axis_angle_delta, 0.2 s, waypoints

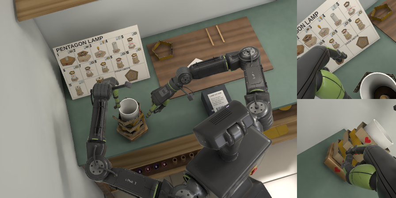R 457 -62 89, 9 28 -96, 27 92 29, 0, tips 33 78 95, 28 110 122, 6 40 65, -10 38 59, -22 38 54. L 579 56 256, -13 -4 -99, -81 58 8, 96, tips 15 12 123, 24 -106 124, 6 -106 126, -10 -40 66, -21 -39 59. Base. Camera -182 429 1740, 38 -27 -88, -71 -70 -9

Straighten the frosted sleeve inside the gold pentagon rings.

right position: 0.0 0.0 0.0; rotation: -0.94 0.04 -0.34 0.1; thumb: 0.0 0.0 0.0; index: 0.0 0.0 0.0; middle: 0.0 0.0 0.0; ring: 0.0 0.0 0.0; little: 0.0 -0.1 0.1
left position: -4.5 -1.4 -4.0; rotation: 0.73 -0.37 -0.57 8.1; index: 0.0 0.0 0.0; middle: 0.0 0.0 0.0; ring: 0.0 0.0 0.0; little: 0.0 0.0 0.0
base: 0.0 0.0 -0.1
